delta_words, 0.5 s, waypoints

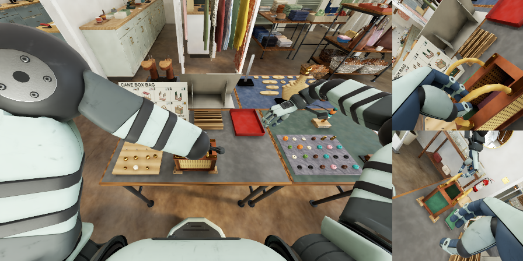R 326 430 387, -17 99 -3, -98 -17 -13, 29, tips 13 18 104, 20 60 106, 5 60 105, -9 34 56. L -4 462 295, 0 100 2, 7 2 -100, 6, tips 13 -27 105, 20 -45 105, 6 -47 106, -8 -36 47. Base. Head 0 50. Camera 680, 0 77 64, 100 0 0

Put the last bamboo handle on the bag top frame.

R right 0 open 1t499499500i500499499m500499499r500500500 L down 3 away 1 close 2t499500500i500499500m500499500r500500500 B500500500 E501500
